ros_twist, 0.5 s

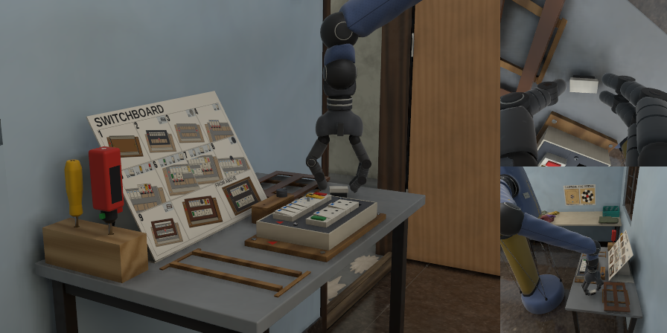R 697 -516 42, 0 0 -100, -91 -40 0, 53, tips 0 -38 177, 15 37 178, -15 37 178. Camera 136 995 467, 46 -86 -23, -88 -47 -2

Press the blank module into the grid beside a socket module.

twist: {linear: {x: 0.000, y: 0.000, z: -0.002}, angular: {x: 0.00, y: 0.00, z: 0.00}}
gripper: {position: 0.048}
thumb: {thumb_x: 0.000, thumb_y: 0.010, thumb_z: 0.000}
index: {index_x: 0.000, index_y: -0.010, index_z: 0.000}
middle: {middle_x: 0.000, middle_y: -0.008, middle_z: 0.000}
